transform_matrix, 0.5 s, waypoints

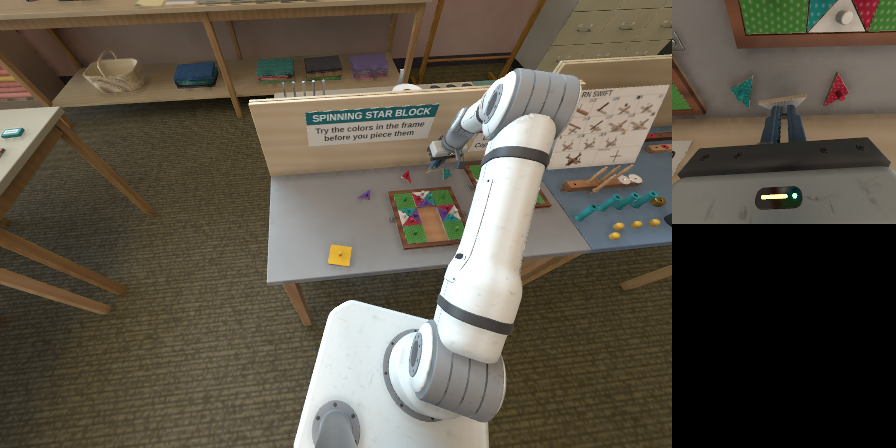R 745 -9 65, 24 11 -96, -42 91 0, 9. Base. Camera -8 168 736, 52 14 -84, 25 -97 0
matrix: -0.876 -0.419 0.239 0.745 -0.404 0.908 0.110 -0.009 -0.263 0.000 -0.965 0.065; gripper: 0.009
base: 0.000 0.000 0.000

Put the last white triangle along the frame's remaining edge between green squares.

matrix: -0.914 -0.323 0.244 0.562 -0.313 0.946 0.081 -0.034 -0.257 -0.002 -0.966 0.080; gripper: 0.000
base: 0.000 0.000 0.001
